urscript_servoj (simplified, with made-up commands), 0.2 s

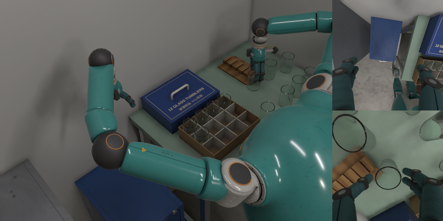R joints 81 101 -63 112 99 -78 -109, 434 -407 882, 0 1 -100, -77 64 1, 65, tips 0 -41 146, 12 40 147, -12 40 147. L joints 132 72 -89 84 -67 98 -49, 540 254 1075, 0 0 -100, 0 -100 0, 126, tips 0 75 145, 12 -74 147, -12 -74 147. Torso joints 412. Base. Camera -235 689 1968, 53 -45 -72, -70 -70 -8
right: servoj([1.4110, 1.7596, -1.1070, 1.9466, 1.7314, -1.3645, -1.8940])
right: rq_move(124)
right: set_thumb([0.000, -0.041, 0.146])
right: set_index([0.012, 0.040, 0.147])
right: set_middle([-0.012, 0.040, 0.147])
left: servoj([2.3104, 1.2533, -1.5594, 1.4694, -1.1687, 1.7126, -0.8579])
left: rq_move(0)
left: set_thumb([0.000, 0.075, 0.145])
left: set_index([0.012, -0.074, 0.147])
left: set_middle([-0.012, -0.074, 0.147])
set_torso([0.412])
set_base([0.000, 0.000, 0.0000])

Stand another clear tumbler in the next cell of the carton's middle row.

right: rq_move(165)
right: set_thumb([0.000, -0.029, 0.146])
right: set_index([0.012, 0.028, 0.147])
right: set_middle([-0.012, 0.029, 0.147])
set_base([0.000, 0.000, 0.0003])
